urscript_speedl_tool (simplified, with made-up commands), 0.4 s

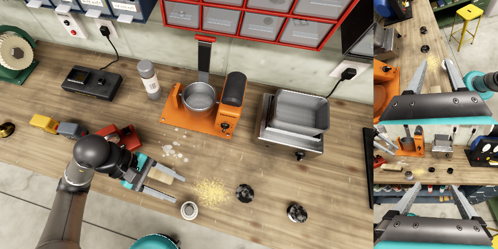R 89 434 -298, 28 56 78, 94 1 -34, 80. L -53 522 50, 72 64 -27, -42 9 -90, 46. Camera 728, -4 91 41, 100 5 0

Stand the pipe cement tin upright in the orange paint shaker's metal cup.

right: speedl(in_tool([0.000, 0.000, 0.000, 0.00, 0.00, 0.00]), a=5)
right: rq_move(0)
left: speedl(in_tool([-0.136, 0.060, 0.133, -0.15, -0.01, -0.09]), a=5)
left: rq_move(108)
